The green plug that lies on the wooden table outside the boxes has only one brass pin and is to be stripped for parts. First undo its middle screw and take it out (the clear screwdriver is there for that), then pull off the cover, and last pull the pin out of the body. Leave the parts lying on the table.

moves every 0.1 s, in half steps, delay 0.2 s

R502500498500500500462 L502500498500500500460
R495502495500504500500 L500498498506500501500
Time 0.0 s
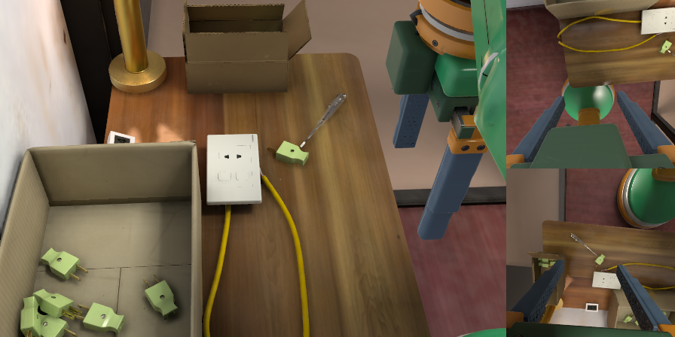C548 R535594406500600501505501400080e584543416 L533591326500600501495499600080e532538274

R484504490500512500500 L498494498514500500500
R467510481500526500500 L494486499530502499500
R444520469500540502500 L488476498550504498500
R431524463500550502500 L484468499564504498500
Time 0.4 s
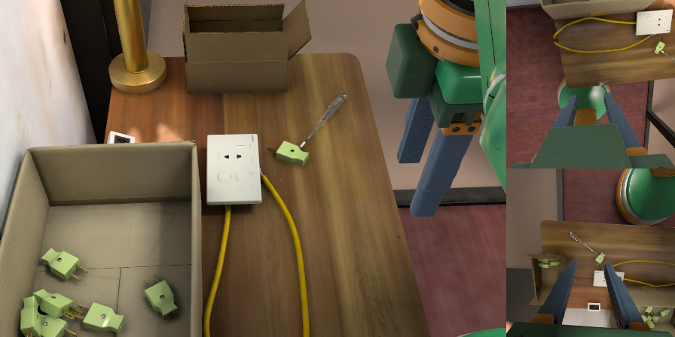C548 R532595404501600501499501400042e582541416 L532590326501600508495492600040e532539272

R427524463498554502500e411432476 L481464497570504497500
R440520469498544502500e426444471 L482458499575504498500
R458512480499530504500e454466477 L482454499577504498500
R478506489499518504500 L483452497577506498500
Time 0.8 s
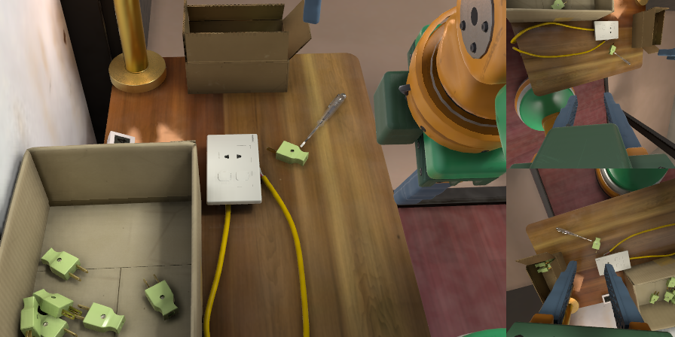C548 R518600397502600501464501407042e566528414 L528583326503584554498446584040e538547249

L481450495577504498500
L478448491577504498500
L476448490575504498500
L476448488575502498500
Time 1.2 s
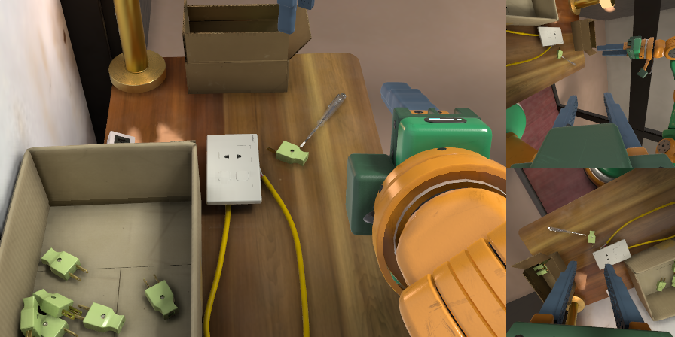C548 R514601395500600500454500411042e559524411 L523572324506542590499410543040e553558235

L479450485571502499500
L486460486555502499500
L492474491536502500500
L497486496520502499500
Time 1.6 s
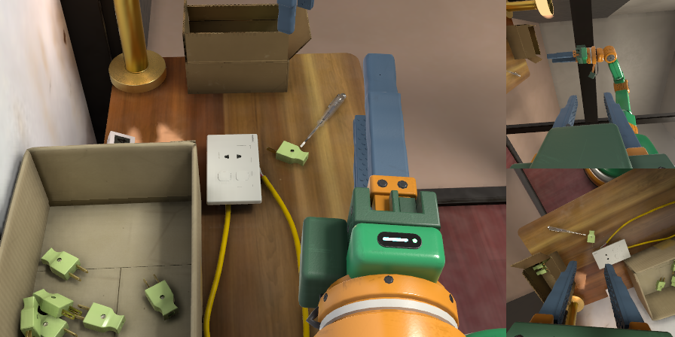C548 R514601395500600500454500411042e559524411 L518562321508492599498400492040e560570239

hold
hold
hold
hold
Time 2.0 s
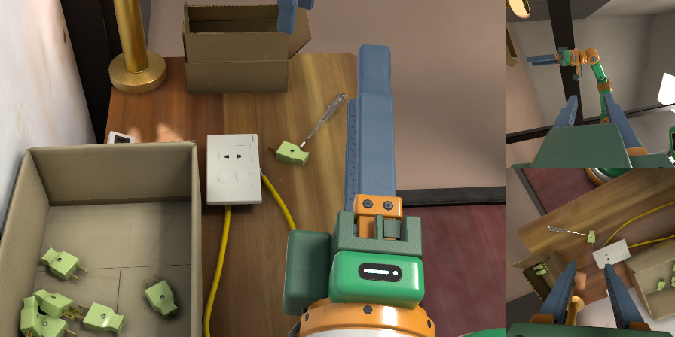C548 R514601395500600500454500411042e559524411 L517559320508479597498402479040e560574244

hold
R504498497 L504500497
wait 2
L504500499
R502502498 L504502499
R502510498e498512498 L502512500e498514502
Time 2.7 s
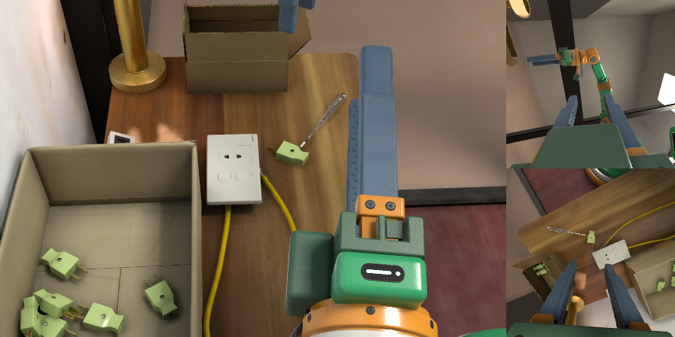C548 R514601395500600500454500411042e559524411 L517559320508479597498402479040e561574244

R502522500e500526500 L502524498e496526503
R502534500e500538500 L502534498e498536502
R502544498e496540499 L502544498e498540502
R502550498e493542497 L502550500e499544504
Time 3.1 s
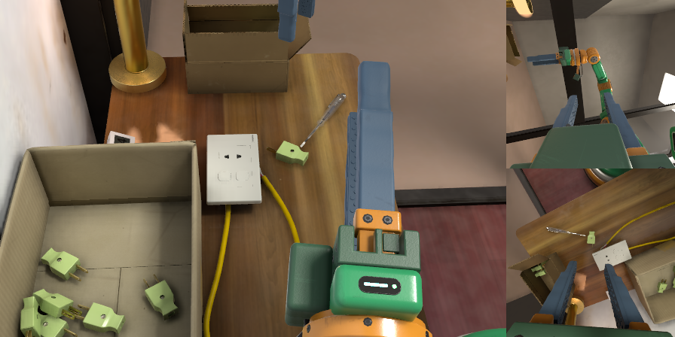C548 R514605395500600500454500411042e559527411 L517563320509479597498402479040e561576244

R502546500e496542499 L502546500e498542502
R502540500e498540498 L502540500e498540500
R502540500e498540498 L502540498e498540500
R502540498e498542498 L502542498e498542502
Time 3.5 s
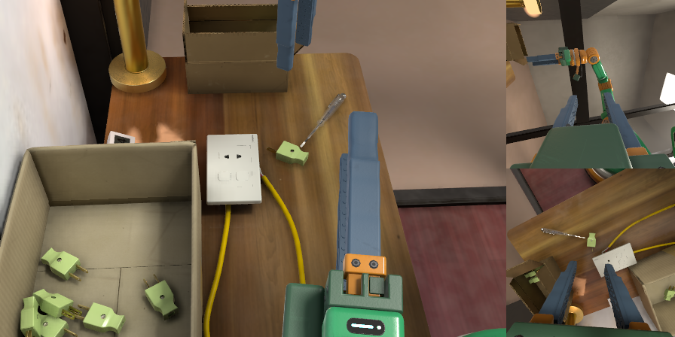C548 R514615395500600500454500411042e559536411 L517573320508479597498402479040e561585244

R502540498e498542498 L502542498e498542502
R502538500e500540500 L502538500e498540500
R502538500e498540498 L502538500e498540500
R502540500e498542498 L502540500e498542500
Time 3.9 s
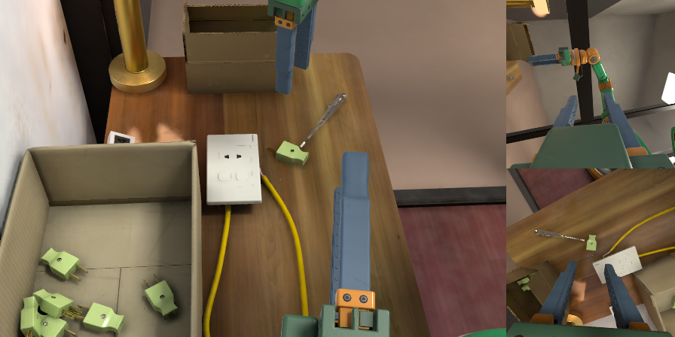C548 R514624395500600500454500411042e559545411 L517582320508479597498402479040e561594244

R500542498e498544498 L502544498e498544500
R500544498e498544498 L502544498e498544500
R502542500e498542500 L502542498e498542500
R502540500e500542500 L502540500e498542500
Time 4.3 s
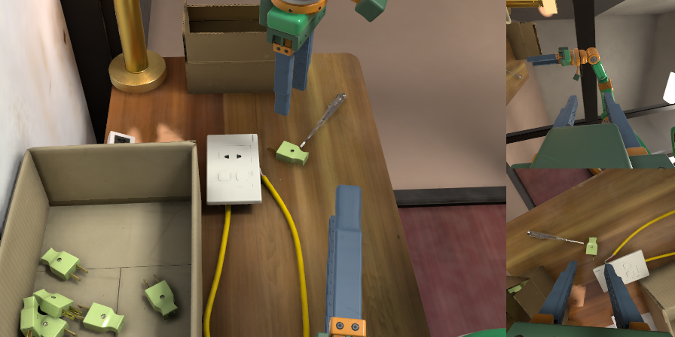C548 R514633395500600500454500411042e559554411 L517591320508479597498402479040e561604244

R502540500e500542500 L502540500e498542500
R502536498e500542500 L502538500e498542500
R502526498e502538500 L502528498e498536498
R502514500e500524500 L502516498e498522498
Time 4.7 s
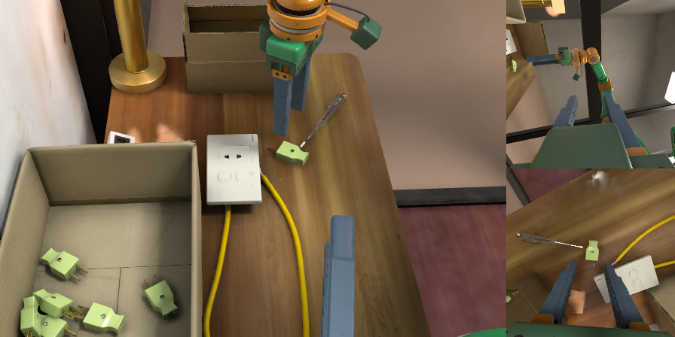C548 R514642395500600500454500411042e559563411 L517600320509479597498402479040e561613244

R502506500
hold
hold
hold
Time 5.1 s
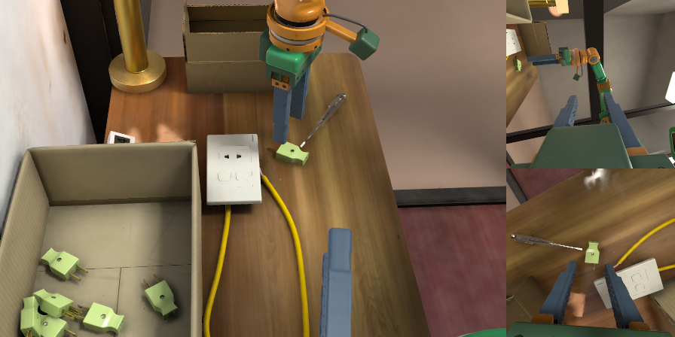C548 R514645395500600500454500411042e560568411 L517603320509479597498402479040e560618244

R502510498500500500496
R502522498
R501536496e482498491
R501544496e475496486
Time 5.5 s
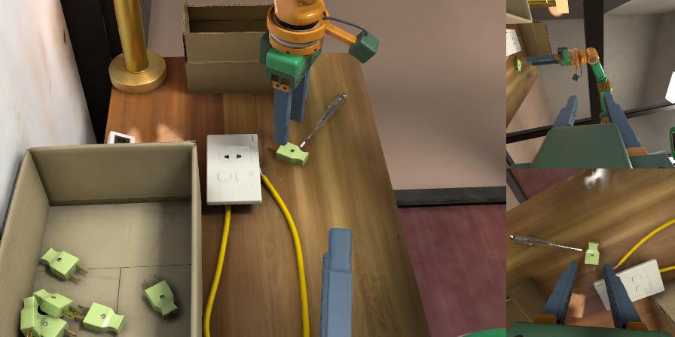C548 R514647395500600500454500411038e559568411 L517603320509479597498402479040e560618244

R502538498e478498487
R502526500e487500492
R502512500
hold
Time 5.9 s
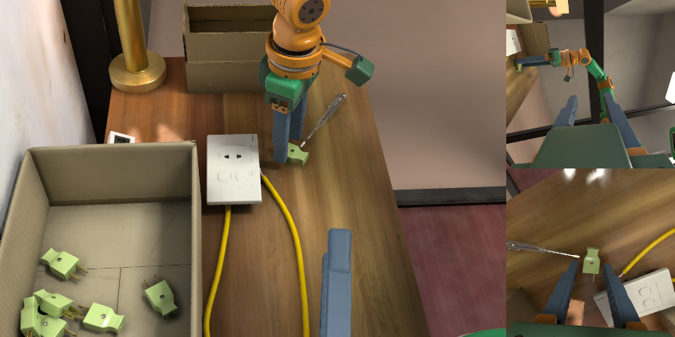C548 R514655394500600500454500411038e555568408 L517603320508479597498402479040e560618244

hold
hold
R500500500500500500462
hold
hold
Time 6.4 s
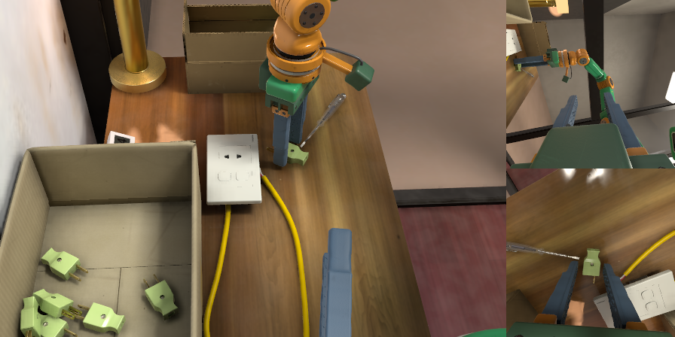C548 R514656394500600500454500411038e554568408 L517603320508479597498402479040e560618244

R502498498
hold
hold
hold
hold
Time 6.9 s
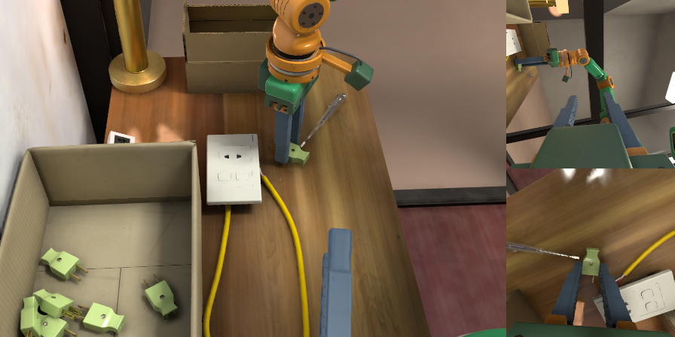C548 R514656394500600500454500411025e554568408 L517603320509479597498402479040e560618244

R502492500
R502480500
R500460498
R500436498
R503412493496500501500
R508396485492498501500
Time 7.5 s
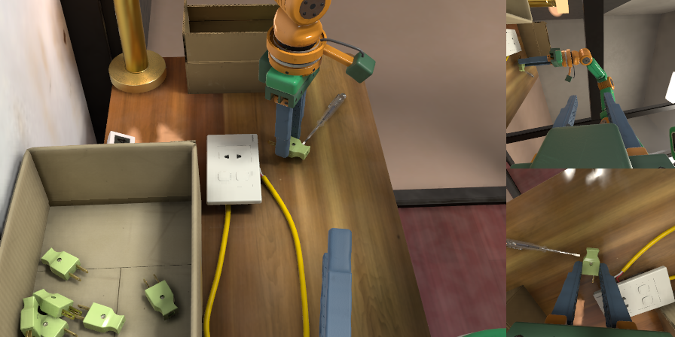C548 R514650394500600500454500411025e557565409 L517603320509479597498402479040e560618244

R518398461479494505500
R531414430459490511500
R543432404444486515500
R547444389436484516500
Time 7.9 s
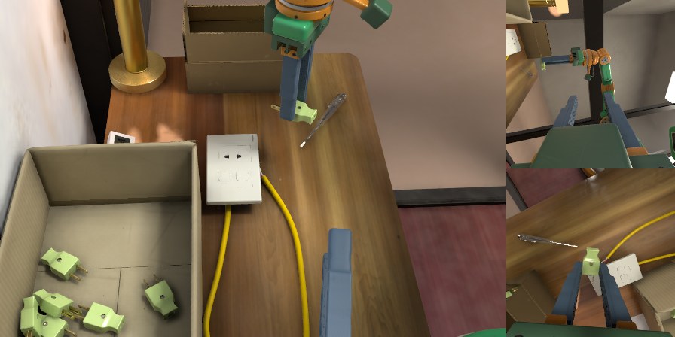C548 R516631390497600492455492411025e565564412 L517603320509479597498402479040e560618244

R538448382430482517500
R521448381428482520500
R501444380427480522500e511554492
R483442381427480522500
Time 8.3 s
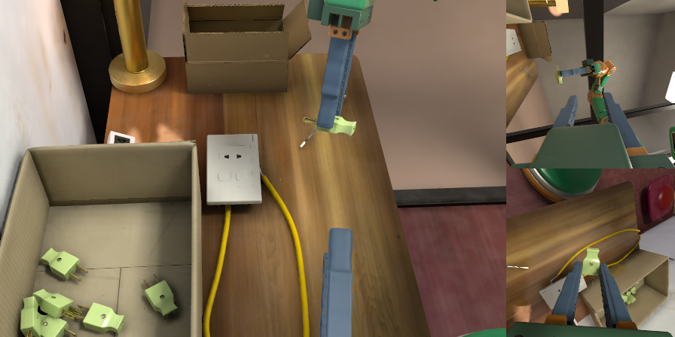C548 R524619369488586450469449420025e576584416 L517603320509479597498402479040e560618244

R467446394432486519500e472522490
R459452407438490518500e457560474
R465458423450490516500 L502500500500500502500
R477470443465492512500 L500498500
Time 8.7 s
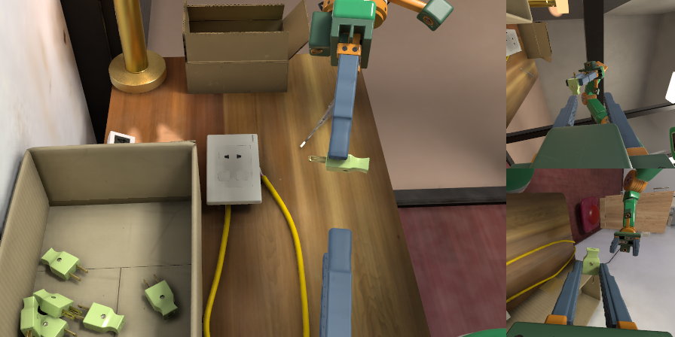C548 R522608344489548413488413453025e574592415 L517603320508479597498402479040e560618244

R489484467481496507500 L500498500
R496492487490500504500
hold
hold
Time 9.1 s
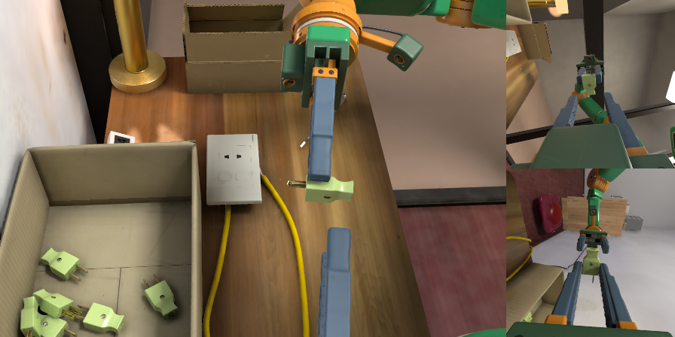C548 R516601332492521403499402479025e567604408 L517603320509479597498402479040e560618244

hold
hold
hold
R500500500
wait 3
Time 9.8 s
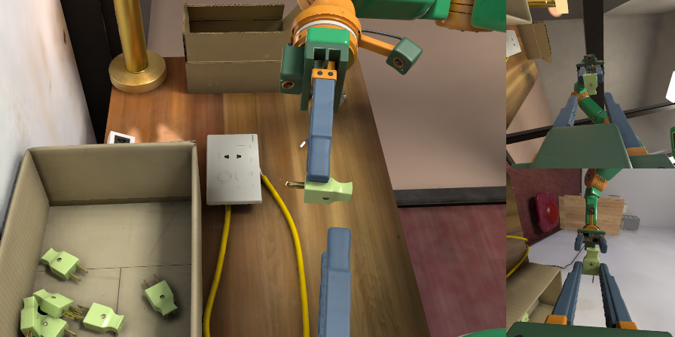C548 R516601332491521403499402479025e567604408 L517603320509479597498402479040e560618244

L502496510
L500494522
L500490538500498500500
L499490547500496500500
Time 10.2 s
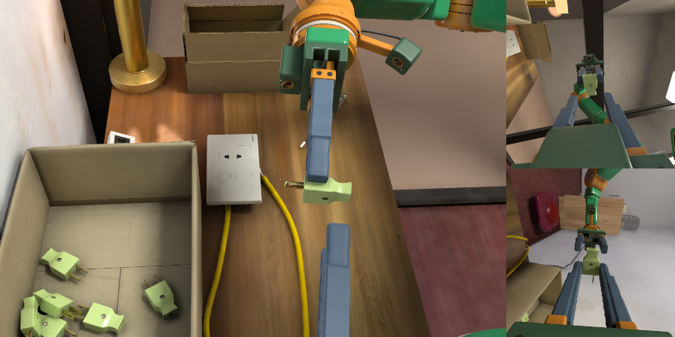C548 R516601332491521403499402479025e567604408 L517603322509479597498402479040e560618244

R502500500 L500490538
L502494524
L502496512
hold
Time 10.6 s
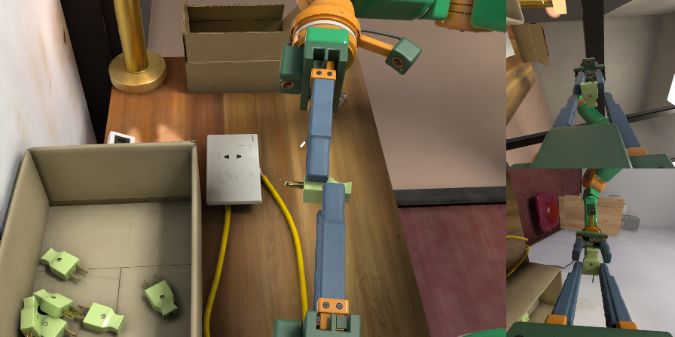C548 R516601332491521403499402479025e567604408 L516601330507479598499402479040e558619248

hold
hold
L502500498500500500460
hold
hold
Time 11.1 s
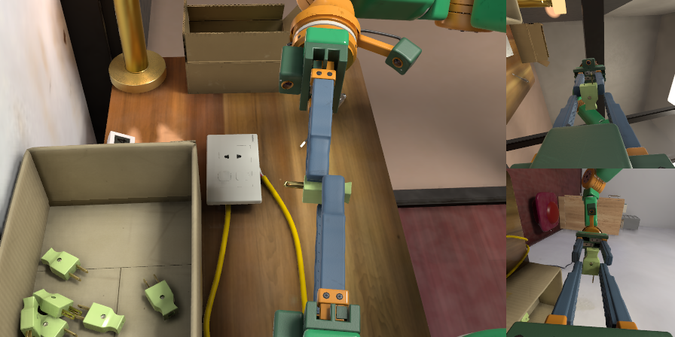C548 R516601332491521403499402479025e567604408 L517600331507479598499402479040e558619249

hold
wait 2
L502500500500500500510
L502500500500500500506
hold
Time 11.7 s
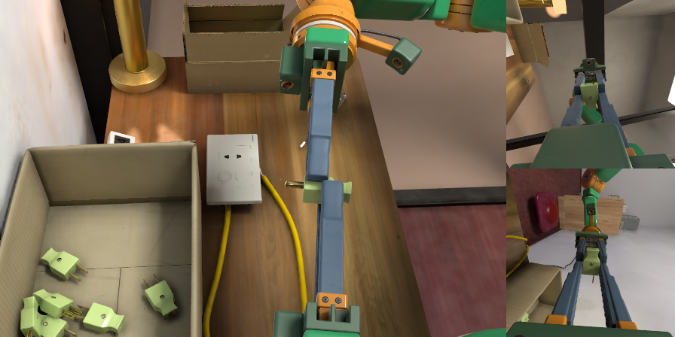C548 R516601332491521403499402479025e567604408 L517601331507479598498402480029e558619249

hold
L500498498
L496498501
L496500501
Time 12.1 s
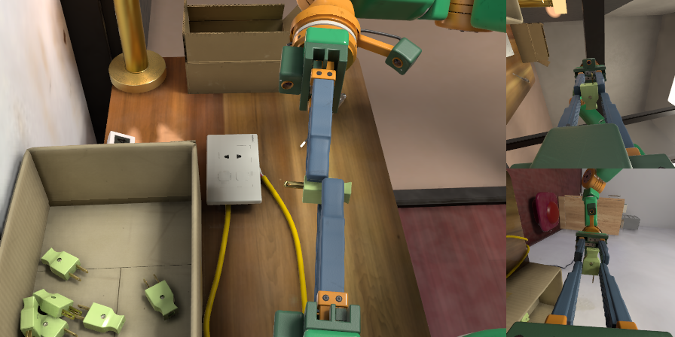C548 R516601332491521403499402479025e567604408 L517601331507480598498402480031e557619249

hold
hold
L502498500500500502469
hold
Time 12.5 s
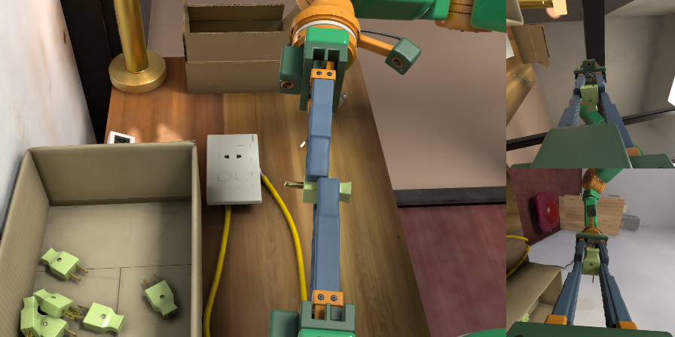C548 R516601332491521403499402479025e567604408 L516601331507480598498402480031e557619249

hold
hold
L502500498502500500500
hold
hold
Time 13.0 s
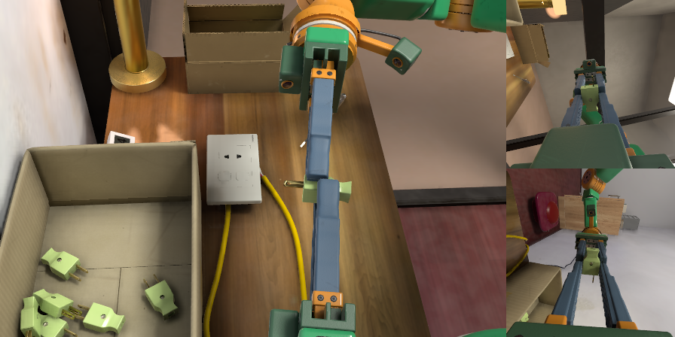C548 R516601332491521403499402479025e567604408 L516601331507480598499402480025e557619249

hold
R502500500500500500511
hold
hold
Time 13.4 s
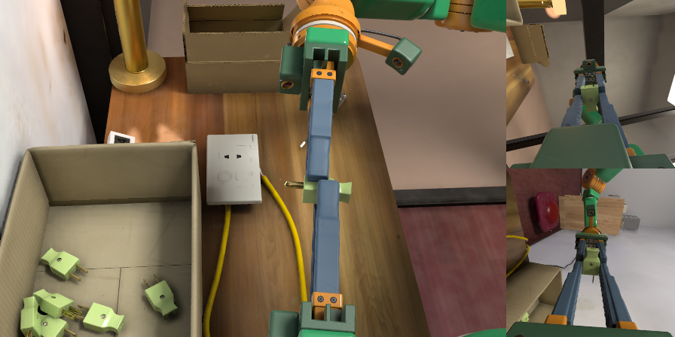C548 R516601332491521403499402479025e567604408 L516601331507479598498402479025e557619249

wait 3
R503498506
R503496520
R507496543505496503500
R512498571513492508500
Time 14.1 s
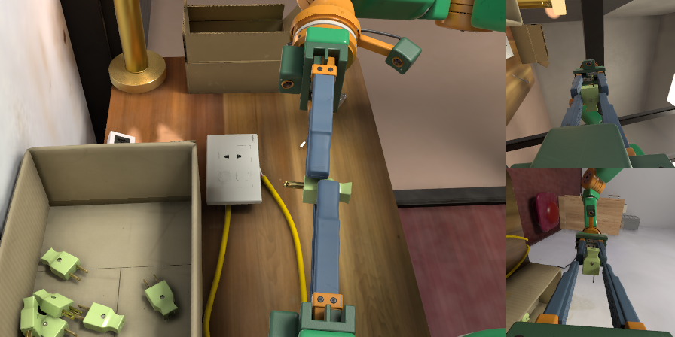C548 R516601333491521403498402479036e567604408 L516601331507479597499402479025e557619250

R519512592527482516500 L501500496
R527528603543470526500 L504502485
R532538608554462532500 L505506469500502500500
R532542612558462533500 L507510454
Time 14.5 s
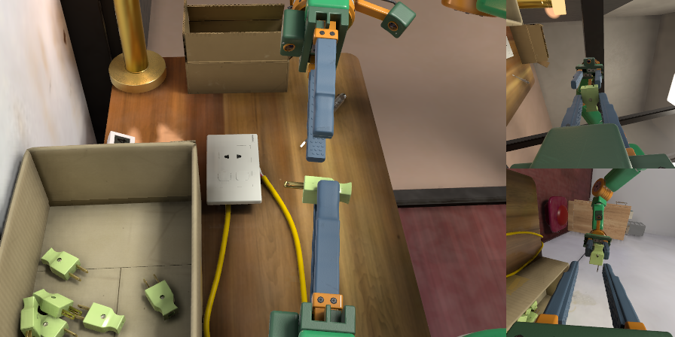C548 R518601347496530405506405470036e569599411 L516601331507479597499402479025e557619249

R531544617560460535500e498448512 L506510452
R529542619560460535500e510444515 L506508463500502502500
R526540621560460535500e521444515 L504504477
R524540626562460534500 L503502491500502500500
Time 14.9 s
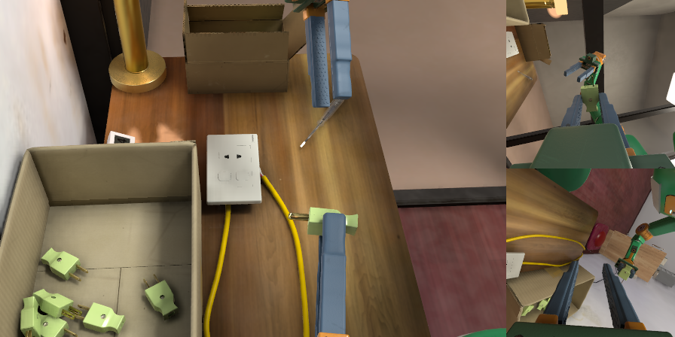C548 R523609371508565424539428443036e567589413 L517603323508479597498402479025e560619245

R524544624560462533500 L502500498
R522550622560462533500
R520564608553466530500
R518584586542474524500
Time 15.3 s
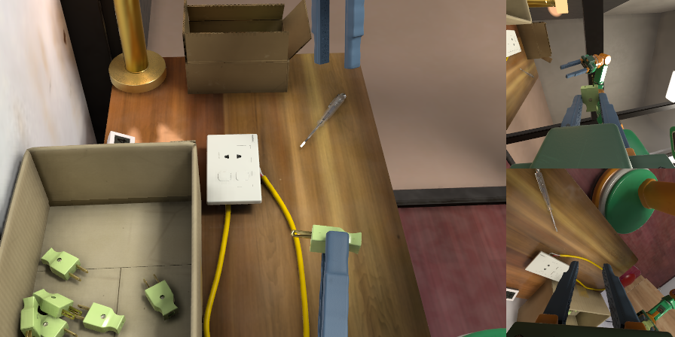C548 R528618397504591458569467436036e574577416 L517603320509479597498402479025e560618244

R514596559529482514500
R509598533515490508500
R506582513
R505556505
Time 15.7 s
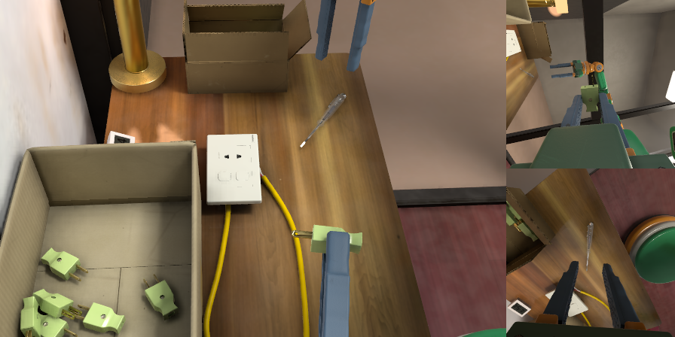C548 R531638416494599486584498446036e583567416 L517603320509479597498402479025e560618244

R504530501
R502512500
hold
R502498500502500500500
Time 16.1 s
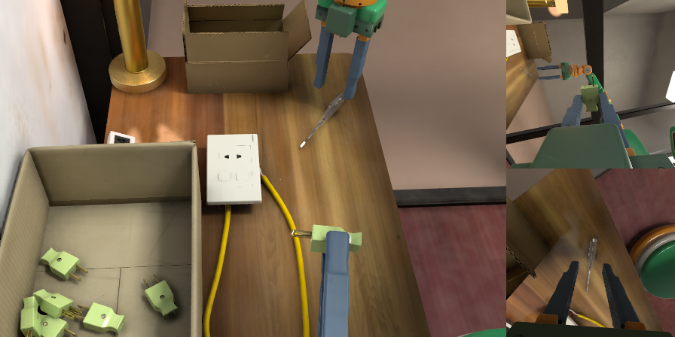C548 R532648417493599487584499446036e582569416 L517603320509479597498402479025e560618244

R502498500
hold
R502504498500500500486
R501512496500502500500
